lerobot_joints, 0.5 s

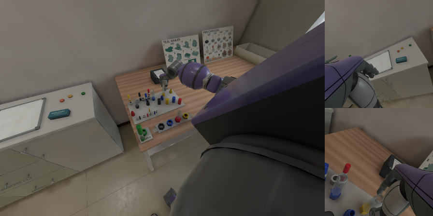R joints 42 58 -26 75 47 -51 25, 527 -491 81, 0 0 -100, 95 -31 0, 19, tips 15 23 124, 15 70 126, 6 44 74, -10 40 66. L joints 96 60 -38 117 74 -106 44, 446 265 445, 0 0 -100, -100 0 0, 96, tips 15 12 123, 21 -106 124, 4 -106 125, -13 -107 122. Torso joints 496. Base. Head -45 50. Camera 104 -54 577, 45 -45 -77, -71 -71 0
{"right_j1.pos": 42.1, "right_j2.pos": 57.8, "right_j3.pos": -25.8, "right_j4.pos": 75.4, "right_j5.pos": 46.7, "right_j6.pos": -51.2, "right_j7.pos": 24.6, "right_grip.pos": 20, "right_thumb_x.pos": 14.8, "right_thumb_y.pos": 23.0, "right_thumb_z.pos": 124.4, "right_index_x.pos": 15.3, "right_index_y.pos": 70.3, "right_index_z.pos": 125.6, "right_middle_x.pos": 6.3, "right_middle_y.pos": 43.5, "right_middle_z.pos": 73.8, "right_ring_x.pos": -9.9, "right_ring_y.pos": 40.4, "right_ring_z.pos": 66.0, "left_j1.pos": 96.0, "left_j2.pos": 60.1, "left_j3.pos": -38.3, "left_j4.pos": 117.1, "left_j5.pos": 73.5, "left_j6.pos": -106.2, "left_j7.pos": 44.3, "left_grip.pos": 100, "left_thumb_x.pos": 15.1, "left_thumb_y.pos": 12.0, "left_thumb_z.pos": 123.1, "left_index_x.pos": 21.1, "left_index_y.pos": -105.7, "left_index_z.pos": 124.2, "left_middle_x.pos": 4.0, "left_middle_y.pos": -106.2, "left_middle_z.pos": 125.3, "left_ring_x.pos": -12.5, "left_ring_y.pos": -106.9, "left_ring_z.pos": 121.5, "t1.pos": 495.9, "forward.pos": 0.0, "left.pos": 0.0, "turn_left.pos": 0.0, "pan.pos": -45.0, "tilt.pos": 50.0}

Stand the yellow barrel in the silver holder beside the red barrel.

{"right_j1.pos": 42.1, "right_j2.pos": 57.8, "right_j3.pos": -25.8, "right_j4.pos": 75.5, "right_j5.pos": 46.7, "right_j6.pos": -51.2, "right_j7.pos": 24.6, "right_grip.pos": 7, "right_thumb_x.pos": 14.9, "right_thumb_y.pos": 30.3, "right_thumb_z.pos": 124.4, "right_index_x.pos": 15.4, "right_index_y.pos": 59.7, "right_index_z.pos": 125.7, "right_middle_x.pos": 6.1, "right_middle_y.pos": 43.8, "right_middle_z.pos": 73.3, "right_ring_x.pos": -9.5, "right_ring_y.pos": 40.8, "right_ring_z.pos": 65.6, "left_j1.pos": 96.0, "left_j2.pos": 60.1, "left_j3.pos": -38.3, "left_j4.pos": 117.1, "left_j5.pos": 73.5, "left_j6.pos": -106.2, "left_j7.pos": 44.3, "left_grip.pos": 100, "left_thumb_x.pos": 15.1, "left_thumb_y.pos": 12.0, "left_thumb_z.pos": 123.1, "left_index_x.pos": 21.1, "left_index_y.pos": -105.7, "left_index_z.pos": 124.2, "left_middle_x.pos": 4.0, "left_middle_y.pos": -106.2, "left_middle_z.pos": 125.3, "left_ring_x.pos": -12.5, "left_ring_y.pos": -106.9, "left_ring_z.pos": 121.5, "t1.pos": 495.9, "forward.pos": 0.0, "left.pos": -0.1, "turn_left.pos": 0.0, "pan.pos": -45.0, "tilt.pos": 50.0}
